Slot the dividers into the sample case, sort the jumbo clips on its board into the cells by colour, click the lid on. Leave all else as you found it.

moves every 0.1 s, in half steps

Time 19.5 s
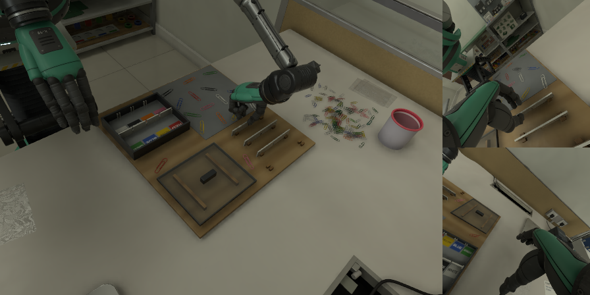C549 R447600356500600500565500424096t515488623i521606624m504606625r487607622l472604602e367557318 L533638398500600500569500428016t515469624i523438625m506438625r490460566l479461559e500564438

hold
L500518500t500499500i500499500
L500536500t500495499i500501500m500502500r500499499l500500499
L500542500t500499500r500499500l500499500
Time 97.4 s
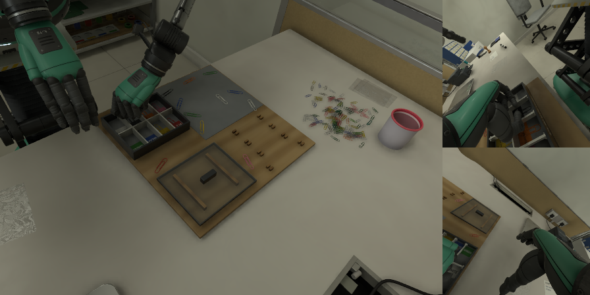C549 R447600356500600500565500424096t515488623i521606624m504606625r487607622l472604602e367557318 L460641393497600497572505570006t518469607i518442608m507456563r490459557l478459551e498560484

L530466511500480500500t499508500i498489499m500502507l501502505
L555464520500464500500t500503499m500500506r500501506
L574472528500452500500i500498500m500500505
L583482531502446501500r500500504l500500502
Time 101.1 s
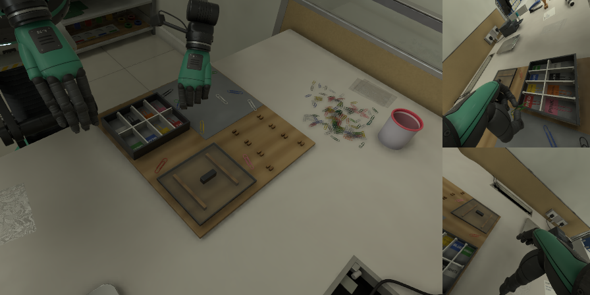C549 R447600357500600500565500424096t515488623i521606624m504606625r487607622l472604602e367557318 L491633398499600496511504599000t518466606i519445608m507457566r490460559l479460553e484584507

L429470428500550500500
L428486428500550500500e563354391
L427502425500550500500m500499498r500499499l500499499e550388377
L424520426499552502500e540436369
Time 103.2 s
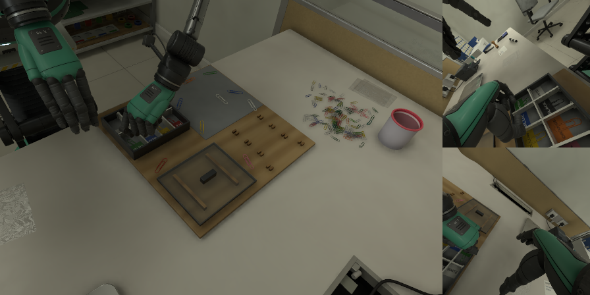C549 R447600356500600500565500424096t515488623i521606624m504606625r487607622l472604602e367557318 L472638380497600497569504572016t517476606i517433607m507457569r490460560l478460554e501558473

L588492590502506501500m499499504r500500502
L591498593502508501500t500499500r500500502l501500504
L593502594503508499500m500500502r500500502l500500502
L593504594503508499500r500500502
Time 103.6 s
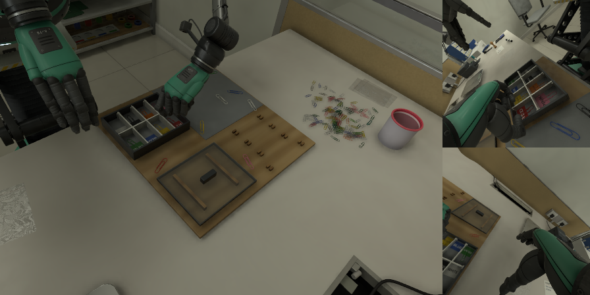C549 R447600356500600500565500424096t515488623i521606624m504606625r487607622l472604602e367557318 L490637397497600496573505568017t517475606i517431608m506456573r490460563l479461559e496566491

L593508593503506499500r500500502
L592514592503506499500r500500502
L590520591503508499500
L579528581
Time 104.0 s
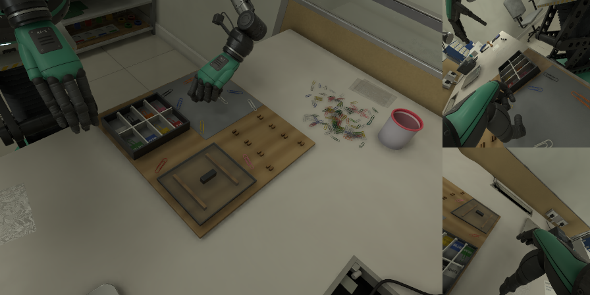C549 R447600356500600500565500424096t515488623i521606624m504606625r487607622l472604602e367557318 L508640415497600497576505565016t517475606i517431608m506457574r490460565l478461559e491572499

L566532567503506499500
L543534543
L522528523
L508518506
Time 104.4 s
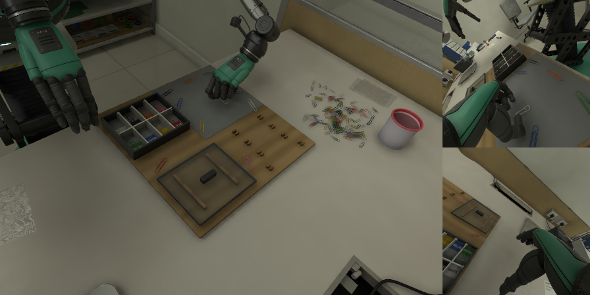C549 R447600356500600500565500424096t515488623i521606624m504606625r487607622l472604602e367557318 L518646425497600498578504563016t517475606i517431608m506457574r490460566l478461559e491572498

L503508504500500500500
hold
hold
hold
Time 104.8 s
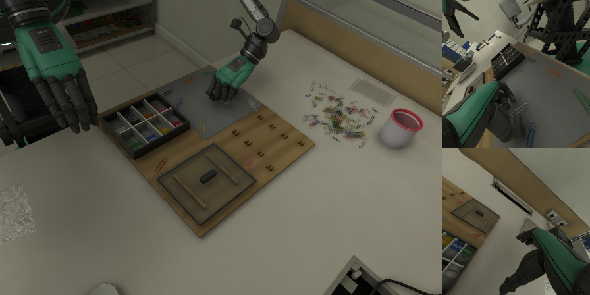C549 R447600356500600500565500424096t515488623i521606624m504606625r487607622l472604602e367557318 L518647425496600498577504563016t517475606i517431608m506457574r490460566l478461559e492572498

L500508500t501495500i501505500
L500516500
L500516500i501505500
L500510500i500505500
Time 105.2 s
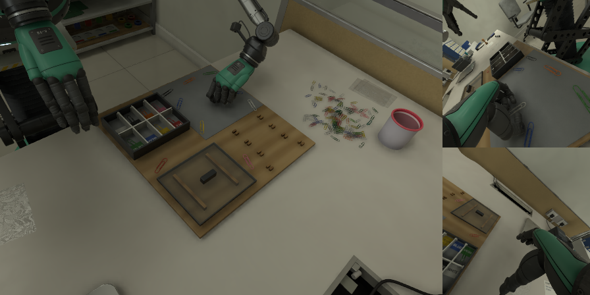C549 R447600356500600500565500424096t515488623i521606624m504606625r487607622l472604602e367557318 L518650425497600498578504563010t518471606i518435608m506457574r490460566l478461559e492571497

Lt500499500i500505500
Lt500499500i500505500
Lt500497500i501505500
Lt500496500i501505500
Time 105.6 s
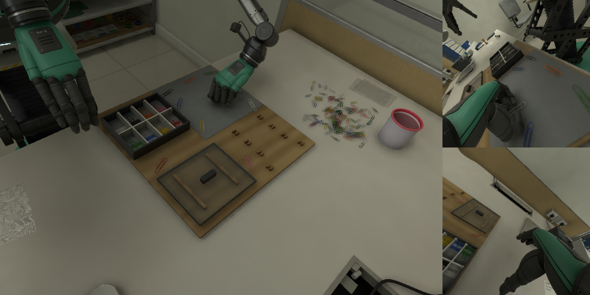C549 R447600356500600500565500424096t515488623i521606624m504606625r487607622l472604602e367557318 L518650425497600498578504563004t518469606i518442608m506457574r490460566l478461559e492571497

Li501505500
Lt500496500i500505500
Li500505500
Lt500500499i500501499
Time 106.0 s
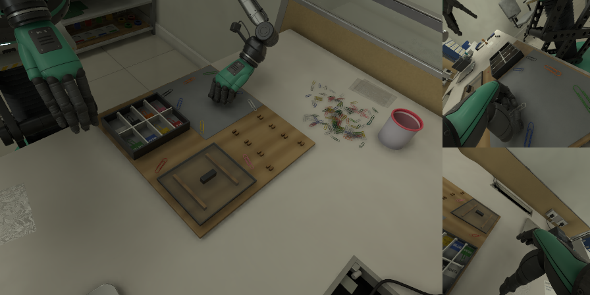C549 R446600356500600500565500424096t515488623i521606624m504606625r487607622l472604602e367557318 L518650425497600498578504563001t517466607i519445608m506457574r490460566l478461559e492571497

Lt501497498i501503498m500500498r500500499l500500499
L502500501t501495497i501505496m500500497r500500497l501500497
L499490502m500500497
L493468496t500494497i501507497m500500497r500500497
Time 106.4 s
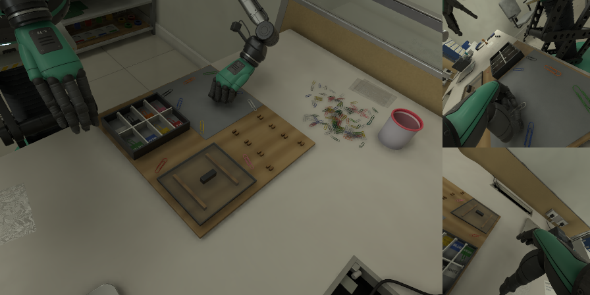C549 R447600356500600500565500424096t515488623i521606624m504606625r487607622l472604602e367557318 L518649425496600498577504563001t518466606i519445608m506456571r491460563l479461556e492571497

L479436489m500500497r500500497l500500498
L458418473m500500497l500500498
L429416458500498500500m500500497r500500497l500499498
L408430442
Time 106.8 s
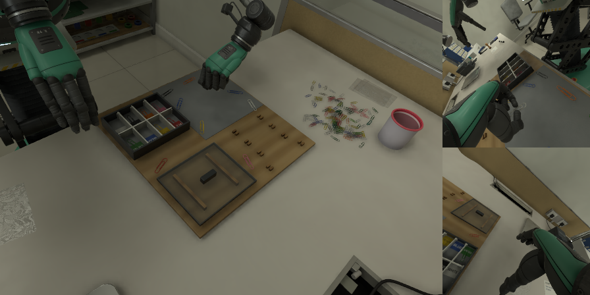C549 R447600356500600500565500424096t515488623i521606624m504606625r487607622l472604602e367557318 L508633419497600497577504564001t517466607i519445608m506456567r491460560l479460554e489574502

L396446436500496500500m500500497r499499497l500499498
L389464432
L385476430499496502500m500500497l500499498
L384490429
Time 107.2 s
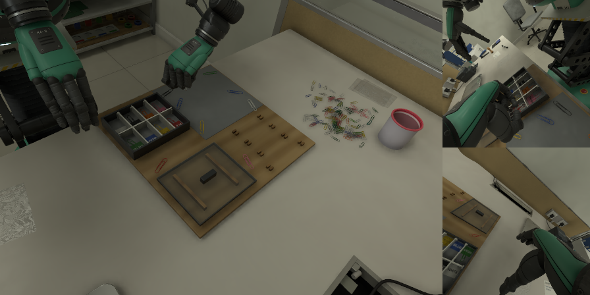C549 R447600356500600500565500424096t515488623i521606624m504606625r487607622l472604602e367557318 L485626406497600498576503565000t517466607i519445608m506456564r490459557l478459552e489573501

L385502427499496502500m500499498r500499499e529458454
Re500504500 L385516427e535456439
L386528428497496501500
L396544436r500499499l500500499
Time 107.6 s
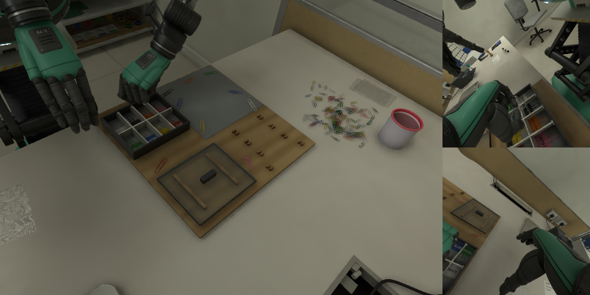C549 R447600356500600500565500424096t515488623i521606624m504606625r487607622l472604602e367557318 L463630392497600498574503567001t517466607i519445608m506455563r490458557l478458552e496564489

L414562448
L440564464
L470550480
L490530493497498501500
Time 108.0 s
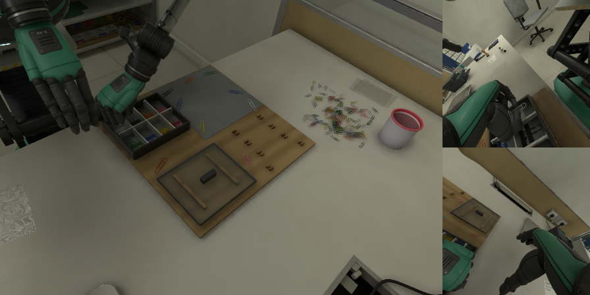C549 R447600356500600500565500424096t515488623i521606624m504606625r487607622l472604602e367557318 L452640386497600498574504567001t517466607i519445608m506455563r490458556l478458551e501559473

L500514500
hold
hold
hold
L500502500t500497498i500503498
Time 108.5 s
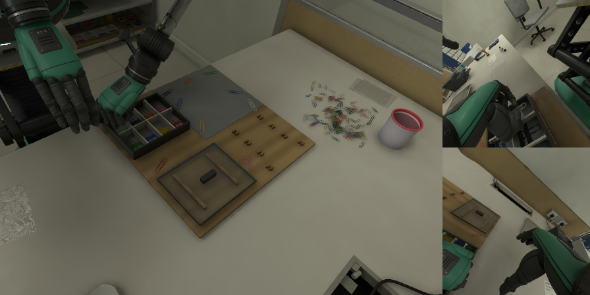C549 R447600356500600500565500424096t515488623i521606624m504606625r487607622l472604602e367557318 L452642386496600497574504568001t517466607i519445608m506455563r490458556l478458551e501559472

Lt501500500i500501500
L500500500t500501500i500499500
L500494500t500502500i500498500
L503488504500504500500t500503500i500497500
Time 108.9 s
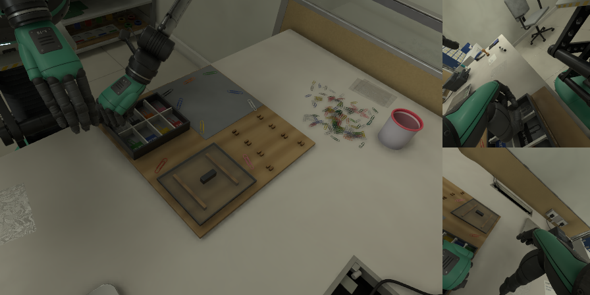C549 R447600356500600500565500424096t515488623i521606624m504606625r487607622l472604602e367557318 L452641386496600497574504567003t518467607i519443608m506455563r490458556l478458551e501559472

L507482513500514500500t500507501i499491500m500501505r500502503l500501501
L518480530500532500500t499509500i498488499m500500506r500502506l501502505
L528480549500552500500t499506500m500500507r500502506l500501504e495508527
L537486563500566500500m500500506r500500503l500501503e495504522
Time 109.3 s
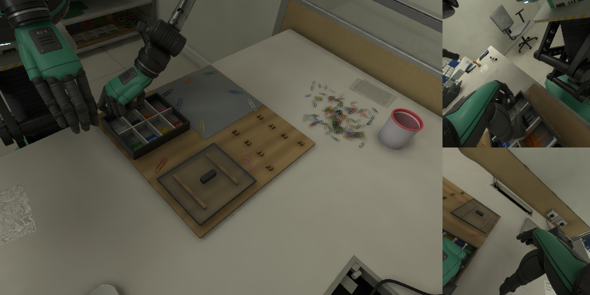C549 R447600356500600500565500424096t515488623i521606624m504606625r487607622l472604602e367557318 L457638393496600498588504546017t517476607i517432608m506456570r490460562l478460555e500561477

L541490567500574500500m500501505r500500502l500500502e496504512
L544496571502578501500r500500502
L544500571503580499500m500500502l501500502
L544504571503578499500r500500502
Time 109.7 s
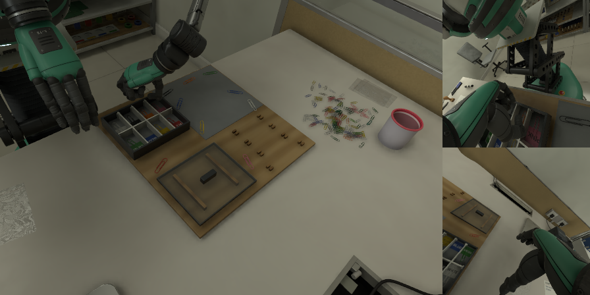C549 R447600356500600500565500424096t515488623i521606624m504606625r487607622l472604602e367557318 L465637407496600499600504495017t517476607i517431608m506457574r490460564l478460557e500562480

L544508571503578499500r500500502l500500502
L544514571503578499500r500500502l500500502
L544520571504576497500
L539528564504568497500
